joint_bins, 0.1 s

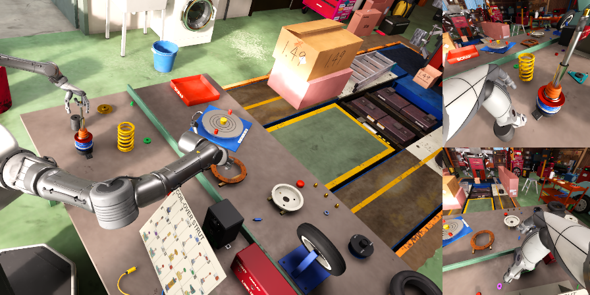R joints 42 124 -50 93 -74 43 -117, 527 -631 1238, 40 29 -87, 52 -85 -4, 104, tips 9 -10 133, 25 112 135, 7 113 135, -11 113 131. L joints 67 62 -73 97 117 -40 -2, 639 162 961, -34 -36 -86, -72 69 0, 45, tips 12 -8 134, 16 -93 135, 6 -47 80, -11 -43 71. Torso joints 763. Base. Camera -357 -916 2171, 70 21 -68, 46 -86 21

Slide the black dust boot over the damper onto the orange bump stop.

128 128 128 128 128 128 128 255 128 128 128 128 128 128 128 128 128 128 128 128 125 127 131 118 132 125 121 113 128 128 128 128 128 128 128 128 128 128 128 128 127 128 128 128
